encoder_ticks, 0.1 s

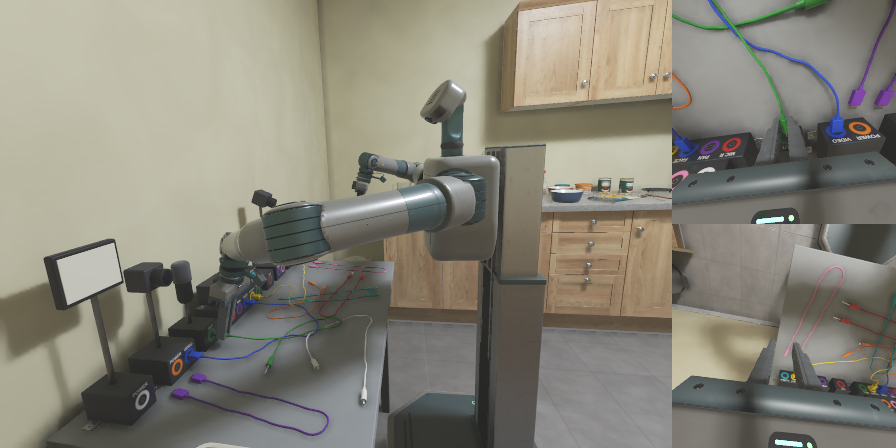R joints 111 91 -92 139 -88 92 -131, 404 -439 1022, 28 0 -96, 0 100 0, 31. L joints 90 45 -105 96 -105 64 -127, 703 284 842, 28 -2 -96, 5 100 -1, 12. Torso joints 669. Base. Camera 236 1039 1301, 17 -96 -20, -99 -16 -6
3305,3083,1004,3633,1046,3091,554,31,3075,2561,854,3135,858,2781,598,12,669,0,0,2048

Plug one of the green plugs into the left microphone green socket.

3304,3081,1003,3631,1044,3090,553,31,3067,2527,863,3059,878,2772,553,0,669,0,0,2049
